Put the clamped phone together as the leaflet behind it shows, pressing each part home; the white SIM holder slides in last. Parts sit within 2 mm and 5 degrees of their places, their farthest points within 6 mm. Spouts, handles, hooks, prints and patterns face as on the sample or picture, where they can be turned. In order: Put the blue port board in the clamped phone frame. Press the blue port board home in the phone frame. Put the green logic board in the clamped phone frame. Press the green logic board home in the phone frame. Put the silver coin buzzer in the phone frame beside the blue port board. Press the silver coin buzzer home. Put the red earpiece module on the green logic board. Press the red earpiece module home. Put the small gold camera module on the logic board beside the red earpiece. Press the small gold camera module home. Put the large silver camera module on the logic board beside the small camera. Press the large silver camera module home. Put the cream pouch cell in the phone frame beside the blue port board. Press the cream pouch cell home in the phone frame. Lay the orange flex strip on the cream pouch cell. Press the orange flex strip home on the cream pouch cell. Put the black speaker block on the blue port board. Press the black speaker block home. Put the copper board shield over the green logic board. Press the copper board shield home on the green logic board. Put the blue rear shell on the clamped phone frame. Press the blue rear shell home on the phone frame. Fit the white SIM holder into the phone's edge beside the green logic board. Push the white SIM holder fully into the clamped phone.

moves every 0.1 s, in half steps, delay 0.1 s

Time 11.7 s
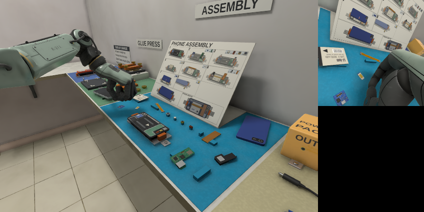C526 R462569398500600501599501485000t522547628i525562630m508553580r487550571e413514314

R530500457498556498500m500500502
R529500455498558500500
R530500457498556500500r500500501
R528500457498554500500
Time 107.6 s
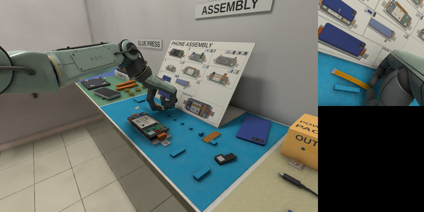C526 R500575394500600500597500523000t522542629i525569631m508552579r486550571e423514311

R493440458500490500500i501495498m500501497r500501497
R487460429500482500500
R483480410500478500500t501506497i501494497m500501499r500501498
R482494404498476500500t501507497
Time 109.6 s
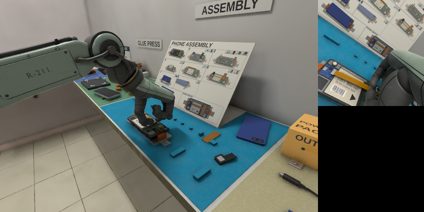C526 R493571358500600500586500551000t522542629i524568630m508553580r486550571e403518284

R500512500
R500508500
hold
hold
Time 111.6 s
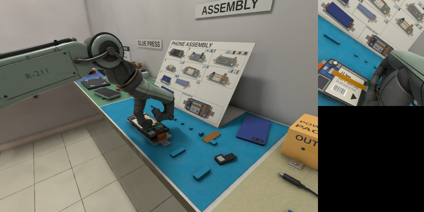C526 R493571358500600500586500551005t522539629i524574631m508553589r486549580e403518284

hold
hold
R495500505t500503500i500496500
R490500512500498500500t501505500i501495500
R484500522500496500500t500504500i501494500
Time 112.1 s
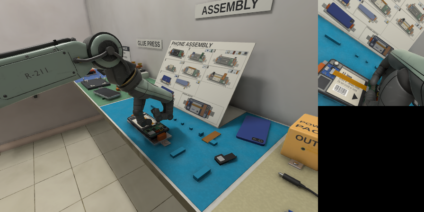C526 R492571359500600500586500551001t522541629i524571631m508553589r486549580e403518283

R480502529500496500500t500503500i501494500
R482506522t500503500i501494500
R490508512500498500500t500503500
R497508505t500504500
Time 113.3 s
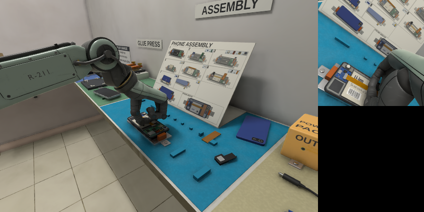C526 R489573363500600500585500552000t522547628i525561630m508553584r487549575e404518284

Rm500500496r500501497
R502498500m500500496r500501497
R502496500t501504499i501497499m500500496r500501497
R502492500t500501500i500499500r500501497
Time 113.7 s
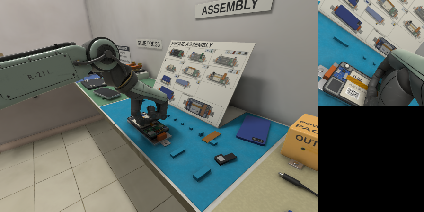C526 R489573363500600500585500552000t522547628i525561630m508553579r486550571e404518284

R500490500i500499500m500501500r500501499
Rt500501499i500499499m500500502r500500502
Rm500500503
Ri501499499r500499502
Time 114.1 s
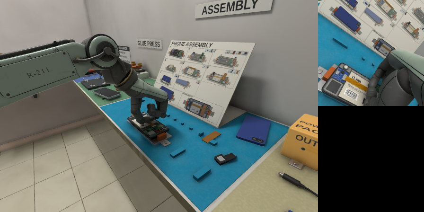C526 R489572363500600500585500552000t522547628i525562630m508553580r486550571e404518284

Rm500500502r500500501
Ri500499499r500500501
R495498503
R491498508500498500500
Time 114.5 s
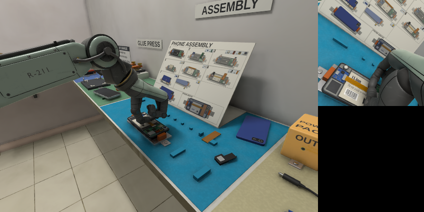C526 R489572363500600500586500552000t522547628i525563630m508553582r486550572e404518284

R490502510
R491504508500498500500
R495506505
R498508500
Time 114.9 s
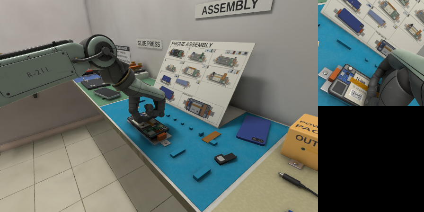C526 R487573365500600500585500553000t522547628i525563630m508553582r486550573e404518283

R500506500
R500504500
R502502502
hold
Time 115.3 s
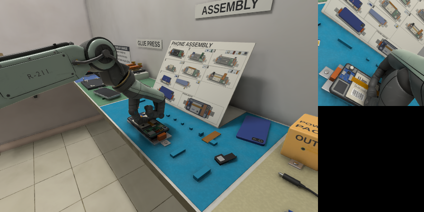C526 R487573365500600500585500553000t522547628i525562630m508553582r486550573e404518283

R502502502
R502500502
R502498502
R502496502
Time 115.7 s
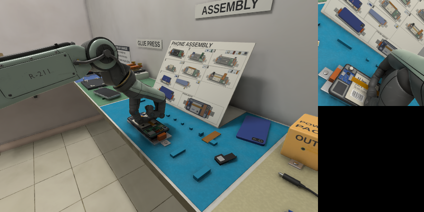C526 R487573365500600500585500553000t522547628i525563630m508553582r486550573e404518284

R500492500
R500490500
hold
R500498500
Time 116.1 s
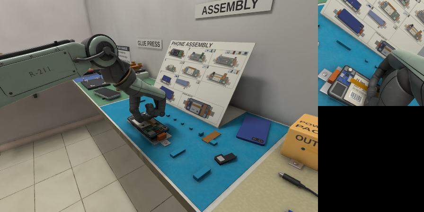C526 R488572365500600500585500553000t522547628i525563630m508553582r486550573e404518284

hold
hold
R498500502
R495500505
R495500505
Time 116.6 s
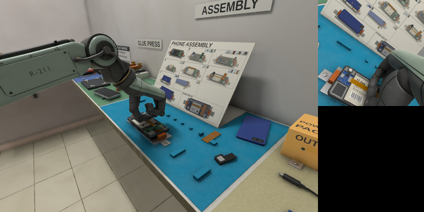C526 R487572366500600500585500553000t522547628i525563630m508553582r486550573e404518284

R495502503
R496508503
R500516502
R502520502
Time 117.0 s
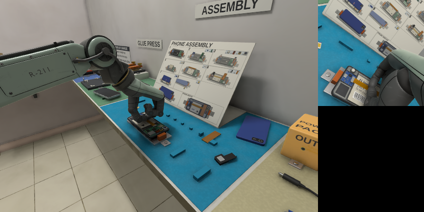C526 R487574367500600500585500553000t522547628i525562630m508553582r486550573e404518284

R502522500
R500528500t501503499i501498500
R500534500t501506499i501496500m500500498r500500498
R500534500m500500497r500501497
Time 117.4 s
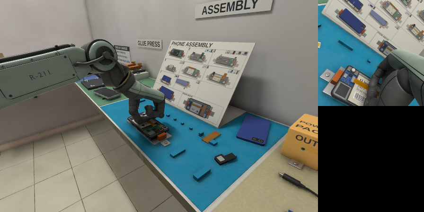C526 R487574367501600501585498553000t522546626i526561627m508553581r486550572e405518284

R498532500m500500496r500501497
R498522498r500501497
R496510499m500501497
R496498499
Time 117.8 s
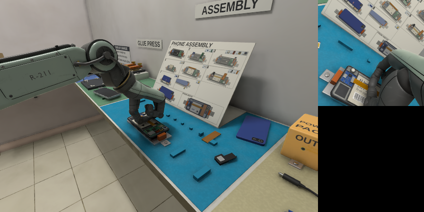C526 R487574367500600501585499553000t522547627i527561628m508553577r486551568e405518284

R495490497i500496499
R496490499
Rr500501499
hold
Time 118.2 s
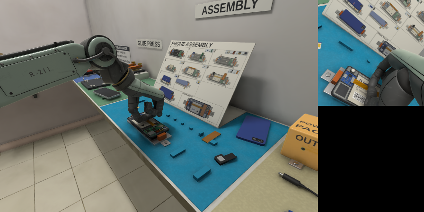C526 R486572366500600500585500553000t522548628i526561630m508554576r486551568e404518284

hold
hold
hold
R505490495500498500500t501504498i500498498m500500501r500499501
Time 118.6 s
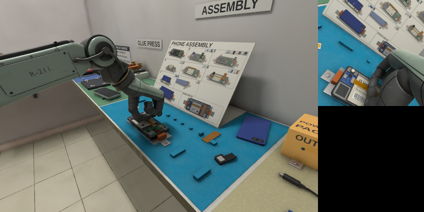C526 R486572367500600500585500553000t522548628i526561630m508554576r486552567e404518284

R512482489500492500500t501495501i499507500m500499506r500498505
R528484478500478500500t500487502i498517501m500499510r500497509
R542492467498468498500t500484501i498518501m499499510r500500508
R547496461498464498500m499500507r500499507
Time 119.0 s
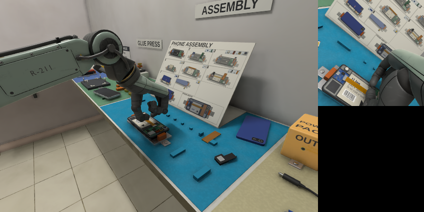C526 R492569362501600499576500565009t522536630i524576631m508552585r486549575e405518285

R549498461500462498500t500495499m500500504r500499505
R549498461500462498500t500499500i499501500
R551500459497460496500m500500501
R554502456497458496500
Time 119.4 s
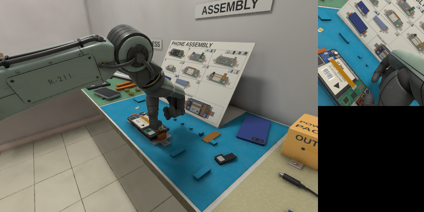C526 R503569353502600499553499585016t522532629i523581631m508552589r486548580e412518289

R558502453498456498500
R563500448497452496500
R566500445497448496500
R566502445497446496500
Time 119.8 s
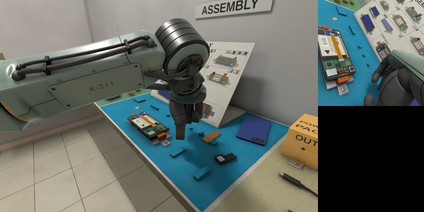C526 R517569342505600499519500598016t522532629i523581631m508552589r486548580e429515292

R566500445499448496500
R561500450500452498500
R553502458498458498500
R540506467498468498500
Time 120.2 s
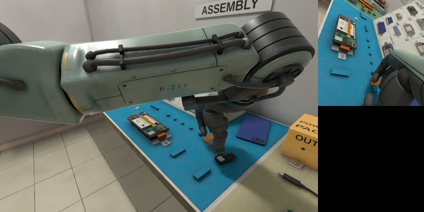C526 R530570331507600502482500598016t522532629i523581631m508552589r486548580e451508292

R530510475500478498500
R518514486500486498500
R507514494
R502508498
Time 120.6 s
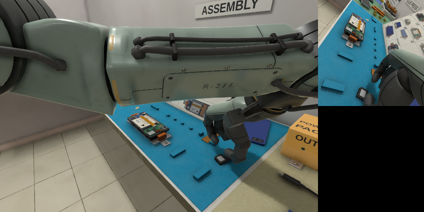C526 R535572327508600503470500596016t522532629i523581631m508552589r486548580e459503291

hold
hold
hold
R500506500
R500514500500498500500
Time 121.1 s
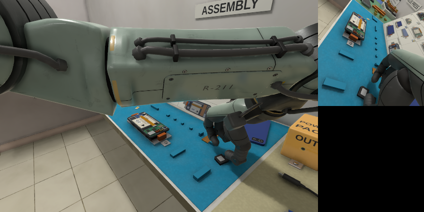C526 R535573327508600502471500596016t522532629i523581631m508552589r486548580e459503291

R502522500
R502526500
R500522500
R500516500
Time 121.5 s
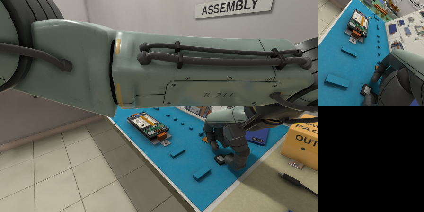C526 R535578327508600503470500595016t522532629i523581631m508552589r486548580e461502291

hold
hold
R500500500
hold
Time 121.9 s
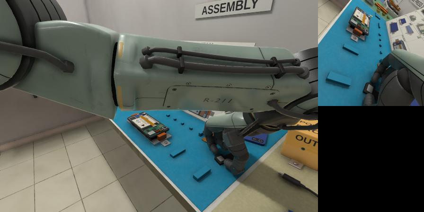C526 R535579327508600503470500595016t522532629i523581631m508552589r486548580e461502291

Rt500502500i500498500
Rt501505499i501495500
Ri501495500
Rt500503500i501495500
Ri501495500
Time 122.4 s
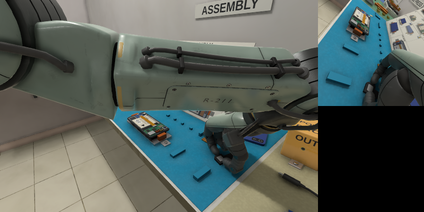C526 R535579327508600503470500595009t522536629i524576631m508552589r486548580e461502291

Rt500497500i500499500
Rt500500498i500498498m500500499r500500499
Rt500502498i500497497m500500496r500500496
R500498500t500505498i500495498
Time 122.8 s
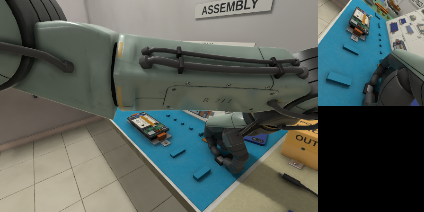C526 R535579327508600503470500595010t522535628i524575630m508552588r486549579e461502291

R500486500m500500496r500500496
R495472503t500505498i501493498m500500496r500500497
R479454517500498500500m500500496r500500497
R460446531498494502500m500500496r500500497
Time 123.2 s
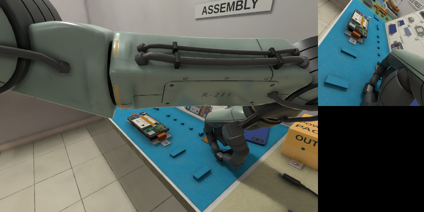C526 R533573329508600503469500595009t522535629i524575631m508553582r487549574e458504292

R439464548498492502500m500500496r500501497
R426486558499490504500
R419498564499488504500m500500497r500501497
R419500564501488504500
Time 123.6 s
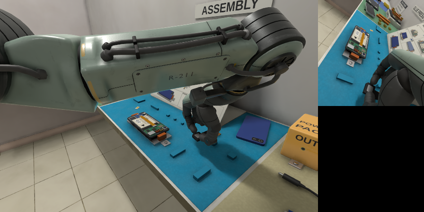C526 R518568340506600502462501593009t522535629i524575631m508553578r486550570e447510295

R419500562501488504500m500501498r500501497
R419500562499490504500
R419500562499490504500
R419502562501488504500
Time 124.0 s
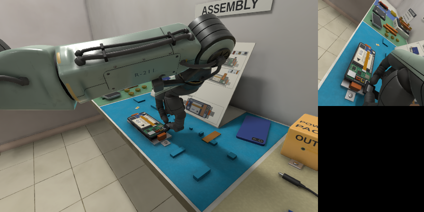C526 R500568354504600501455501589010t522535629i524575631m508554576r486551568e436513298

R419502562501488504500
R421500562499490504500
R428500556499490504500
R437502550501492504500
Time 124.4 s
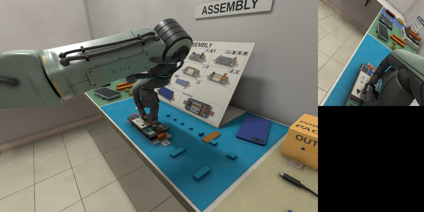C526 R482568368501600500447501585010t522535629i524575631m508554576r486551568e429515300

R451506539500494502500
R463510528500494502500
R479512517
R491512508
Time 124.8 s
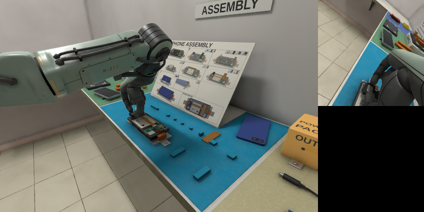C526 R474570374500600499444501583010t522535629i524575631m508554576r486551568e426515301

R498508502
hold
R500500500
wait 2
R500502500500502500500
